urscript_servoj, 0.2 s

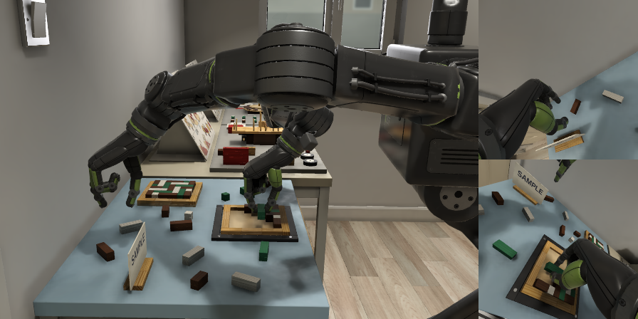R joints 71 15 -88 125 36 -105 97, 365 24 53, 0 0 -100, 100 7 0, 4, tips 15 33 124, 16 59 125, 7 45 63, -10 43 56, -22 42 51. L joints 104 33 -112 85 -113 60 -109, 623 183 117, 0 0 -100, -99 -17 0, 20, tips 15 -22 124, 16 -71 126, 6 -43 74, -10 -40 66, -22 -39 60. Torso joints 321. Base. Camera 318 912 419, 10 -95 -28, -99 -11 1
servoj([1.2351, 0.2559, -1.5446, 2.1745, 0.6220, -1.8333, 1.6961]) # right
rq_move(245) # right
set_thumb([0.015, 0.033, 0.124]) # right
set_index([0.016, 0.059, 0.125]) # right
set_middle([0.007, 0.045, 0.063]) # right
set_ring([-0.010, 0.043, 0.056]) # right
set_little([-0.022, 0.042, 0.051]) # right
servoj([1.8084, 0.5831, -1.9546, 1.4813, -1.9693, 1.0542, -1.9007]) # left
rq_move(202) # left
set_thumb([0.015, -0.022, 0.124]) # left
set_index([0.016, -0.071, 0.126]) # left
set_middle([0.006, -0.043, 0.074]) # left
set_ring([-0.010, -0.040, 0.066]) # left
set_little([-0.022, -0.039, 0.060]) # left
set_torso([0.321])
set_base([0.000, 0.000, 0.0000])

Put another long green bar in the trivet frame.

servoj([1.2290, 0.2601, -1.5507, 2.1755, 0.6135, -1.8265, 1.6973]) # right
rq_move(254) # right
set_thumb([0.017, 0.045, 0.120]) # right
set_index([0.018, 0.048, 0.121]) # right
set_little([-0.021, 0.041, 0.051]) # right
servoj([1.8098, 0.5826, -1.9544, 1.4833, -1.9699, 1.0560, -1.8984]) # left
rq_move(201) # left
set_thumb([0.015, -0.023, 0.124]) # left
set_index([0.015, -0.071, 0.125]) # left
set_ring([-0.010, -0.040, 0.065]) # left
set_little([-0.021, -0.039, 0.059]) # left
set_base([0.000, 0.000, -0.0001])
